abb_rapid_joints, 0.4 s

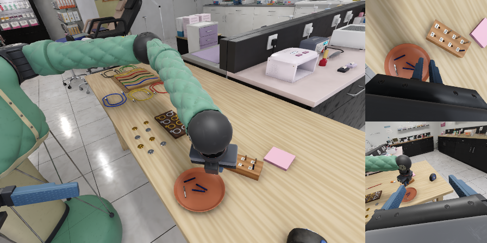R joints 17 45 9 135 -124 64 6, 691 -365 301, 89 40 -22, 43 -90 8, 110. L joints 91 9 -98 75 80 -101 -33, 871 -73 80, 7 37 -93, 99 -15 1, 16. Torso joints 600. Camera 865 -446 511, -16 80 -57, 99 13 -10
T_ROB_R: MoveAbsJ [17.4,45.2,9.3,134.6,-124.4,63.6,6.3], vmax, fine, tool0;
T_ROB_R: g_MoveTo 110.0;
T_ROB_L: MoveAbsJ [91.5,9.0,-97.7,75.0,80.4,-101.1,-33.2], vmax, fine, tool0;
T_ROB_L: g_MoveTo 15.7;
Set_torso [600.4];

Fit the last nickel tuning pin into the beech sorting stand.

T_ROB_R: MoveAbsJ [17.6,45.3,9.4,134.5,-124.3,63.7,6.4], vmax, fine, tool0;
T_ROB_L: MoveAbsJ [84.4,18.7,-86.1,88.4,84.6,-88.9,-15.3], vmax, fine, tool0;
Set_torso [599.0];
